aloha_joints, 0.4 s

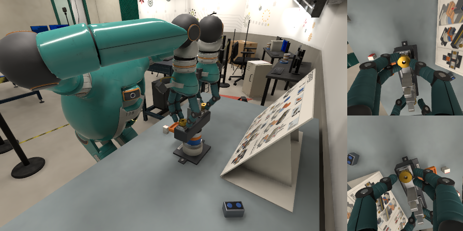R joints 130 74 -83 103 -68 94 86, 485 -198 169, 0 0 -100, -89 46 0, 31, tips 0 -24 145, 12 24 147, -12 24 147. L joints 132 28 -75 69 -74 98 49, 509 -72 166, 0 0 -100, 92 -39 0, 13, tips 0 16 144, 12 -17 146, -12 -13 145. Torso joints 394. Base. Camera 652 -601 433, -38 78 -50, 90 43 -2
[2.299, 0.484, -1.307, 1.204, -1.293, 1.713, 0.853, 0.11, 0.000, 0.016, 0.144, 0.012, -0.017, 0.146, -0.012, -0.013, 0.145, 2.275, 1.287, -1.454, 1.803, -1.180, 1.643, 1.493, 0.24, 0.000, -0.024, 0.145, 0.012, 0.024, 0.147, -0.012, 0.024, 0.147, 0.394, 0.000, 0.000, 0.000]

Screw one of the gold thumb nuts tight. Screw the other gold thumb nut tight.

[2.289, 0.491, -1.291, 1.217, -1.310, 1.717, 0.670, 0.00, 0.000, -0.010, 0.131, 0.012, 0.006, 0.136, -0.012, 0.005, 0.137, 2.275, 1.284, -1.454, 1.801, -1.180, 1.644, 1.494, 0.24, 0.000, -0.024, 0.145, 0.012, 0.024, 0.147, -0.012, 0.024, 0.147, 0.394, 0.000, 0.000, 0.000]
